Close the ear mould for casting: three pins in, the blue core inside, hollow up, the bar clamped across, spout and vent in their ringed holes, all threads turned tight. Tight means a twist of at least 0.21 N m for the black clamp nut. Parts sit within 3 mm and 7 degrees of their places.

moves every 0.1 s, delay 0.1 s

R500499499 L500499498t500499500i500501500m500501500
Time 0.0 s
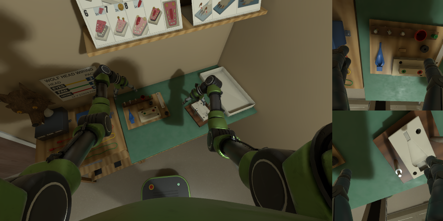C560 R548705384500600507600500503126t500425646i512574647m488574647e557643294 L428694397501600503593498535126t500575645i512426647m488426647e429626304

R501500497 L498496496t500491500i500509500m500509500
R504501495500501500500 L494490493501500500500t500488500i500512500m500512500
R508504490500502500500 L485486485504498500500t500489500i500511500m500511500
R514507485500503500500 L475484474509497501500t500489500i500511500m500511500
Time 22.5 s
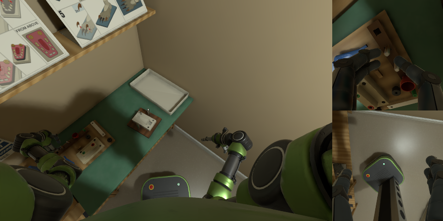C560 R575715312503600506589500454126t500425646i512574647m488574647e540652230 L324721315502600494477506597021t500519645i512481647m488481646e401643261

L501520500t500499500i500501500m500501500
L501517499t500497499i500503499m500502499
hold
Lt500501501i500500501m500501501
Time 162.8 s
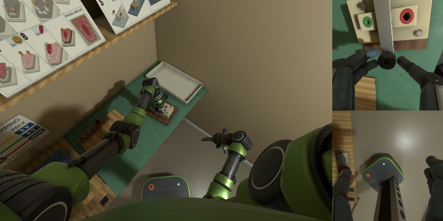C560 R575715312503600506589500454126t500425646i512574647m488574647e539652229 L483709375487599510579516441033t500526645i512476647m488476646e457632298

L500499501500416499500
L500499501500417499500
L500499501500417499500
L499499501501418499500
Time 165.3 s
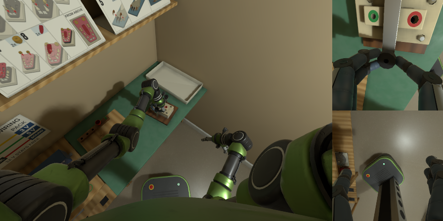C560 R575715312503600506589500454126t500425646i512574647m488574647e539652230 L483709374487599511577517439023t500521645i512480646m488481646e456634296

L498499497498583500500
L498499498498582500500
L498499498499582501500
L498499499499582501500
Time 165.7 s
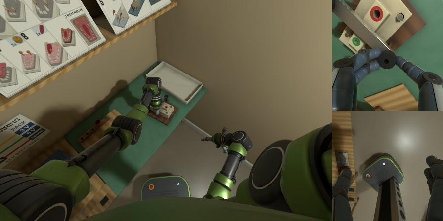C560 R575715312503600506589500454126t500425646i512574647m488574647e539652230 L483709374500599516502516401023t500521645i512480646m488481646e460629302

L498498499500583501500
L498499500500583501500
L498499500500583501500
L499499500500583502500
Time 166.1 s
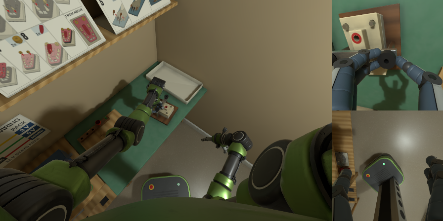C560 R575715312503600506589500454126t500425646i512574647m488574647e539652229 L482709375514599510426517435023t500521645i512480646m488481646e462629301

L500499500501584502500
L500499500501584502500
L500499500501584501500
L501499500501583501500
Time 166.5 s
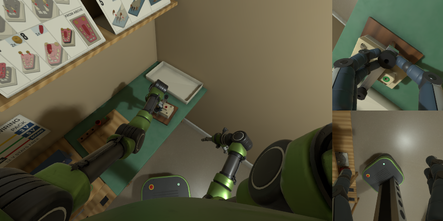C560 R575715312503600506589500454126t500425646i512574647m488574647e539652229 L482709375517599496403517517023t500521645i512481646m488481646e462634294

L501499500501583500500
L501499500502583500500
L502499500502583499500
L502499500502579499500
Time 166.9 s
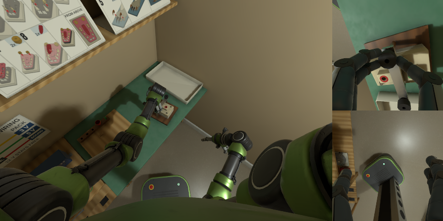C560 R575715311503600506589500454126t500425646i512574647m488574647e539652229 L482709375508598484452518586023t500522645i512481646m488482646e459639288

L501499500502558499500
L500499500502534499500
hold
hold
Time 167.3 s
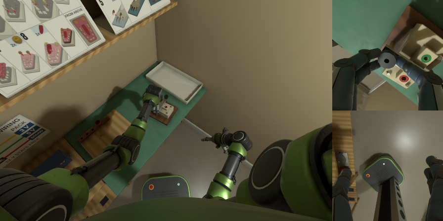C560 R575715312503600506589500454126t500425646i512574647m488574647e539652229 L483709375498599483509517598023t500521645i512481646m488482646e457642285

hold
hold
L499499499501493500500t500492498i500505499m500505499
L499499499501483500500t500497499i500502499m500502499
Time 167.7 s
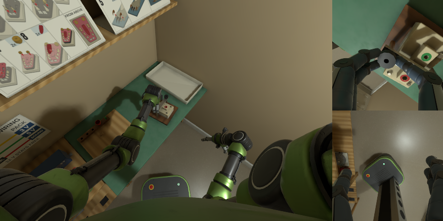C560 R574715312503600506589500454126t500425646i512574647m488574647e539652230 L483709375498599484511516598023t500521645i512480647m488481646e456642285

L498499498501462500500t500501500i500499500m500499500
L497499498500442500500t500503500i500498500m500498500
L497499498500427500500t500503500i500497500m500497500
L497499498501420500500
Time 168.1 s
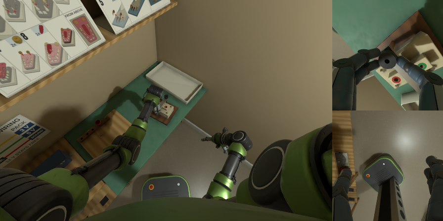C560 R575715312503600506589500454126t500425646i512574647m488574647e539652230 L482709375505599484471516594028t500524645i512479647m488479646e457642285

L497499498501417501500
L498499498501417501500
L498499498500417501500
L499499498500417501500i500499500m500499500
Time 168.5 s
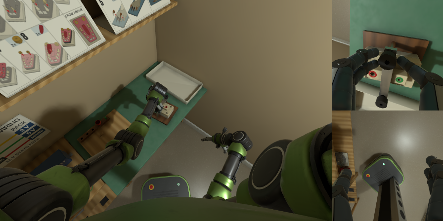C560 R575715312503600506589500454126t500425646i512574647m488574647e539652230 L482710375516599494409517538031t500525645i512477647m488477646e460638290

L499498497500416500500
L499498497499416501500i500499500m500499500
L499498497499417500500m500499500
L500498497499417500500
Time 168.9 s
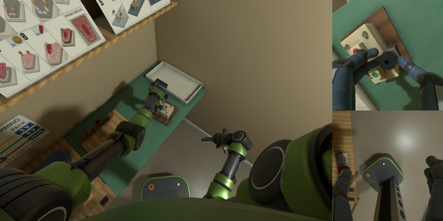C560 R574715312503600506589500454126t500425646i512574647m488574647e539652229 L482710374515599509413517453032t500525645i512476647m488477646e462632297

L500499497499417500500
L501498497499417499500
L501499497499417499500
L501498498499417499500
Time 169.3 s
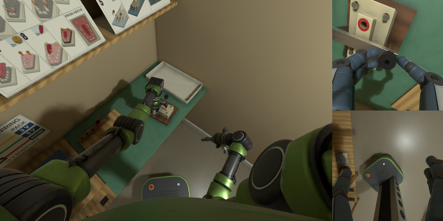C560 R574715312503600506589500454126t500425646i512574647m488574647e539652229 L483709374503598517482517403032t500525645i512476647m488476646e461628302

L502499498499417499500
L501499499499417498500
L501499500499416498500
L501499500500416498500
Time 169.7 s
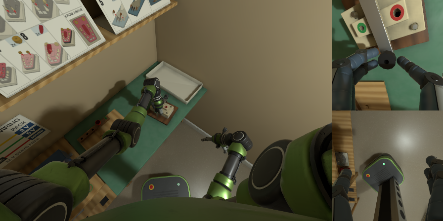C560 R575715312503600506589500454126t500425646i512574647m488574647e539652229 L483709375489599513564517425032t500525645i512476647m488476646e458631299

L501499501500416498500
L500499500500417499500
L500499501501417499500
L500499501501417499500
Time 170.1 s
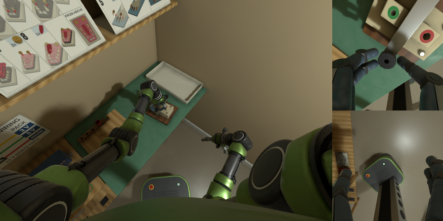C560 R575715312503600506589500454126t500425646i512574647m488574647e539652229 L483709375483599499599517503032t500525645i512476647m488476646e455637293

L500499501502418499500
L499499501502422499500
L500499501502442499500
L500499501502465499500
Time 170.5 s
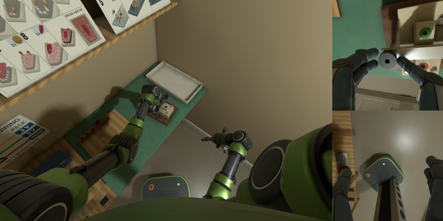C560 R575715312503600506589500454126t500425646i512574647m488574647e539652230 L483709375490599487562517577032t500525645i512476647m488476646e455641286

L500499500
hold
hold
hold
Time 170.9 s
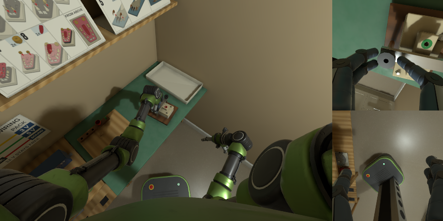C560 R575715312503600506589500454126t500425646i512574647m488574647e539652230 L483709375493599487545515588032t500525645i512476647m488476646e455642285

L500500499500501500500t500497500i500504500m500503500
L500500499499503500500t500496500i500505500m500505500
L500500499499511500500t500496500i500505500
L500500498499522500500t500496500i500501500m500505500
L500500498500542500500t500499500i500502499m500501500
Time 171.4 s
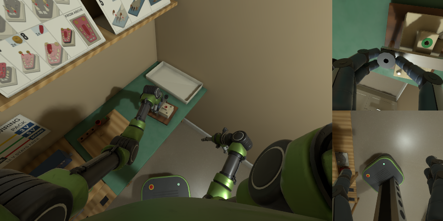C560 R575715312503600506589500454126t500425646i512574647m488574647e539652230 L483709376492599486549516585026t500522645i512479647m488479647e455642285

L501500497500560500500t500495498i500506498m500503499
L501500497500574500500t500491497i500509498m500506498
L501499497500580499500t500489496i500509497m500507497
L501499497500582499500m500507498
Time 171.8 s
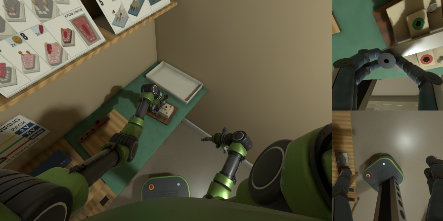C560 R574715312503600506589500454126t500425646i512574647m488574647e539652230 L483710375484599493589517541024t500521645i512480647m488481646e455640288

L500499496499583499500
L499499496499583499500
L499499497499583499500
L498499497498583499500
